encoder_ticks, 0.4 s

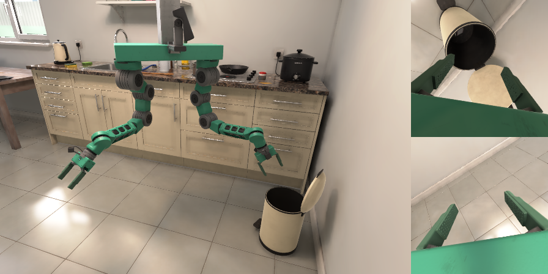R joints 39 -52 53 96 141 56 16, 321 -588 617, 39 -71 -59, -88 -48 0, 104. L joints 25 -23 39 82 138 86 122, 422 509 523, 26 43 -86, 10 88 47, 104. Torso joints 30. Base. Camera 1391 -312 1271, -85 33 -41, 35 93 2
2487,1452,2652,3141,3648,2683,2230,104,2334,1792,2488,2977,3614,3032,3435,104,30,0,0,2048

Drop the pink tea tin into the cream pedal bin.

2486,1470,2626,3152,3647,2685,2229,104,2318,1638,2550,3118,3582,3101,3407,104,33,0,0,2048
